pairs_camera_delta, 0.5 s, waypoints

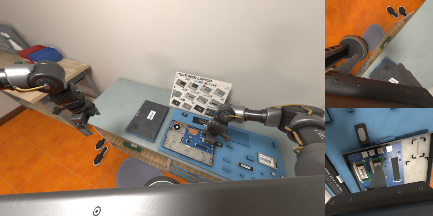R 293 220 734, 0 62 78, -38 72 -58, 0. L -362 77 571, 0 62 78, -5 -78 62, 110. Base. Camera 1583, 0 -62 -78

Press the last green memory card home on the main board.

R: position x=+0 y=+8 z=+10 rotation rx=+0.0 ry=+0.1 rz=-0.1 | L: position x=+0 y=+0 z=+0 | base forward=+0 left=+0 turn_left=+0.0
